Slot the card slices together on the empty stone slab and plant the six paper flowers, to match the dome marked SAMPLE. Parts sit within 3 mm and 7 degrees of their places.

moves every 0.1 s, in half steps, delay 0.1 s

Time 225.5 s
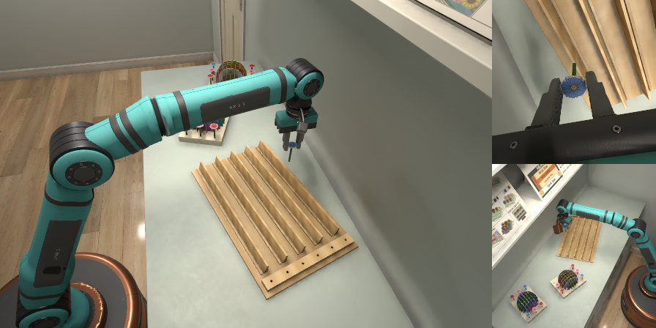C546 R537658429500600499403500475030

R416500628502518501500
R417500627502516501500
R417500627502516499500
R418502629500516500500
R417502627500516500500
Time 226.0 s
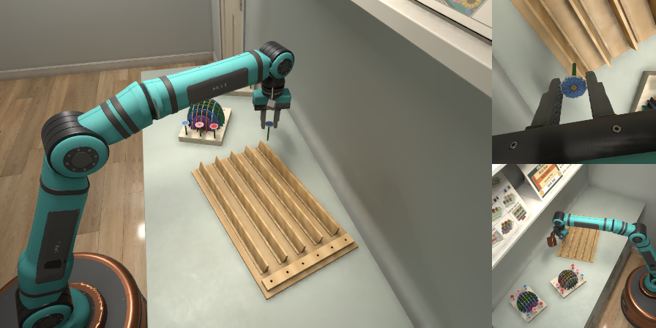C546 R521658456500600500401500487030

R417500627500516500500
R417500627502516499500
R417500627502516499500
R417502627502516501500
R417502627502516501500
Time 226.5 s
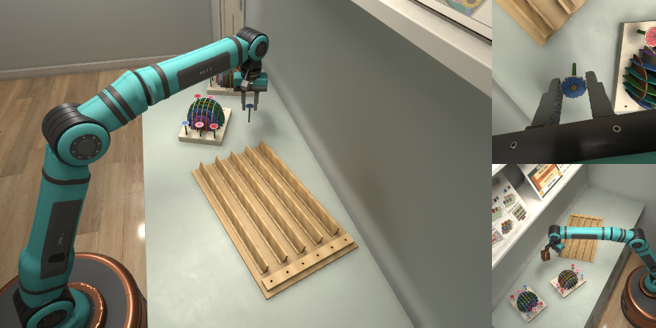C546 R505659482500600499400500499030

R417502627502516501500
R417506627502514499500
R419516625500514500500
R427532610500512500500
R439546592500510500500
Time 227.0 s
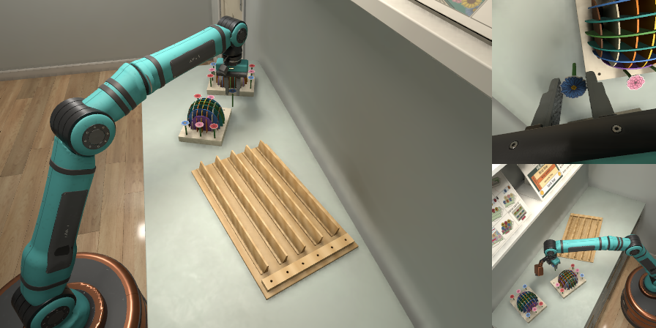C546 R489661508500600500400500510030

R460550560
R476542533
R488526511
R494512502
hold
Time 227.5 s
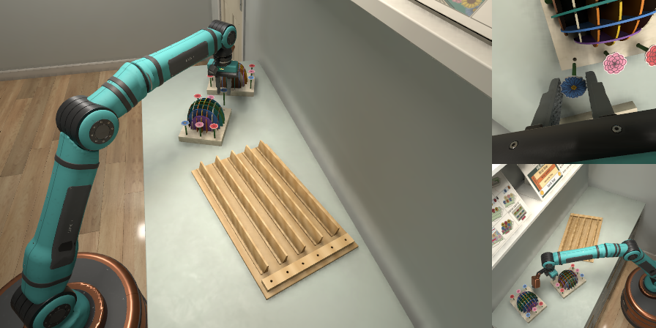C546 R481670521500600499401500514030

hold
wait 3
R499496496
hold
R498494494
R499494496
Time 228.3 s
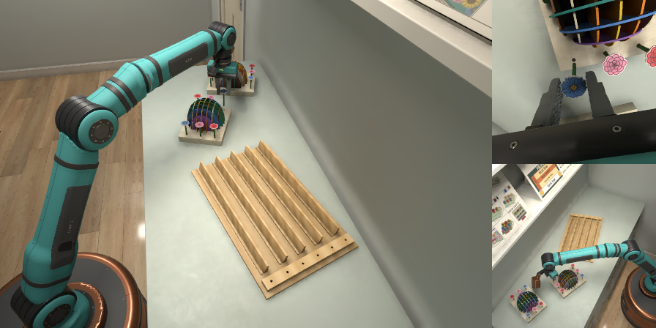C546 R481670521500600500401500514030

hold
hold
hold
R499508498
R499518498
R499524498
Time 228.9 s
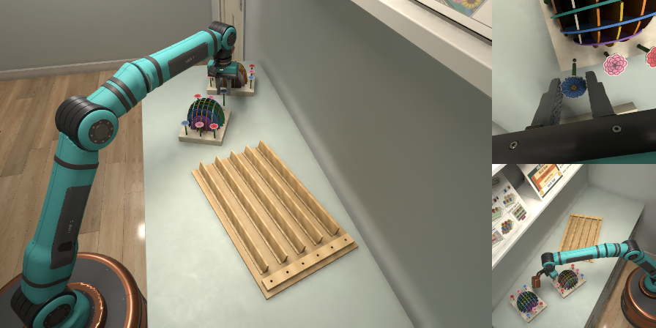C546 R481670520500600500401500514030

R498522499
R498516499
R498512499
R499514498
R499516498
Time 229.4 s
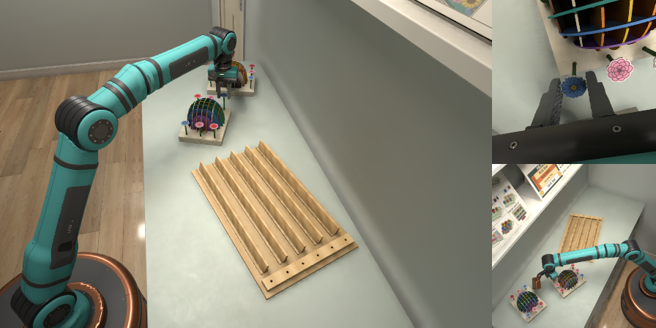C546 R481675520500600500401500514030

R499520498
R498520499
hold
hold
hold
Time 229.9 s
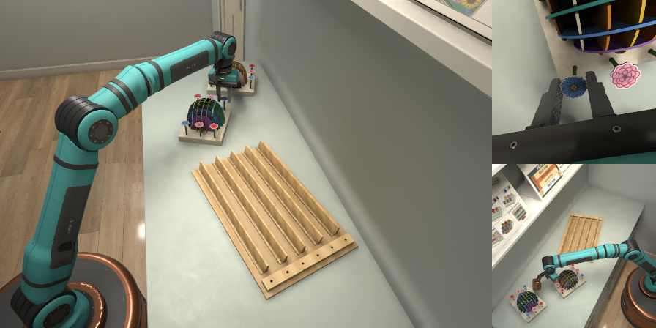C546 R481679521500600500401500514030

R499500498500500500510
R499500498500500500507
hold
R497496497
hold
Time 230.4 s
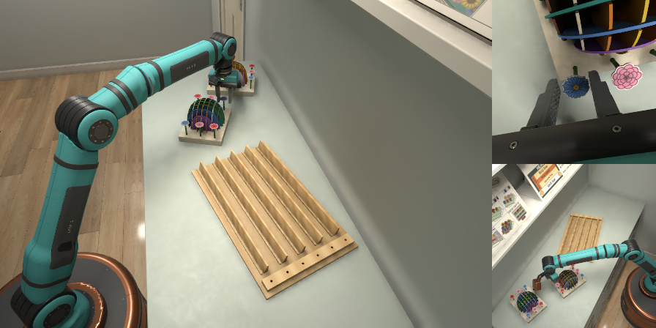C546 R481680521500600500401500514037

hold
hold
hold
hold
R499482498
